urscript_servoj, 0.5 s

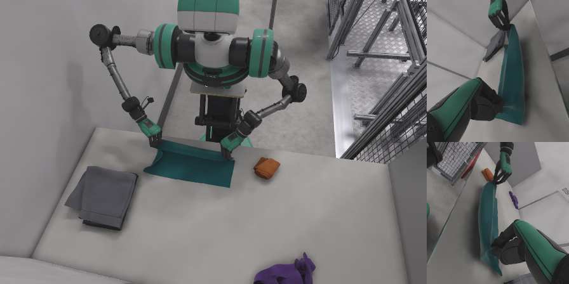R joints 30 99 -56 133 101 -19 -55, 353 -245 943, 31 1 -95, 36 93 12, 0, tips 14 40 124, 21 50 126, 4 50 125, -13 47 122, -28 49 109. L joints -9 36 -15 139 36 -64 -25, 359 110 928, 30 1 -95, -51 85 -15, 0, tips 14 -45 123, 22 -51 126, 2 -50 127, -13 -47 122, -28 -49 110. Torso joints 323. Base. Camera 855 219 1950, -47 -16 -87, -20 98 -8
servoj([0.5203, 1.7360, -0.9777, 2.3219, 1.7676, -0.3289, -0.9520]) # right
rq_move(255) # right
set_thumb([0.014, 0.040, 0.124]) # right
set_index([0.021, 0.050, 0.126]) # right
set_middle([0.004, 0.050, 0.125]) # right
set_ring([-0.013, 0.047, 0.122]) # right
set_little([-0.028, 0.049, 0.109]) # right
servoj([-0.1569, 0.6298, -0.2543, 2.4247, 0.6362, -1.1133, -0.4344]) # left
rq_move(255) # left
set_thumb([0.014, -0.045, 0.123]) # left
set_index([0.022, -0.051, 0.126]) # left
set_middle([0.002, -0.050, 0.127]) # left
set_ring([-0.013, -0.047, 0.122]) # left
set_little([-0.028, -0.049, 0.110]) # left
set_torso([0.323])
set_base([0.000, 0.000, 0.0000])

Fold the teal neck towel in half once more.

servoj([0.5922, 1.6932, -0.8980, 2.2417, 1.9122, -0.5423, -1.0352]) # right
set_thumb([0.020, 0.077, 0.103]) # right
set_index([0.018, 0.026, 0.113]) # right
set_middle([0.004, 0.040, 0.119]) # right
set_ring([-0.013, 0.048, 0.122]) # right
servoj([-0.0575, 0.5889, -0.3071, 2.3927, 0.6403, -1.1945, -0.3957]) # left
set_thumb([0.020, -0.079, 0.102]) # left
set_index([0.018, -0.028, 0.114]) # left
set_middle([0.005, -0.036, 0.119]) # left
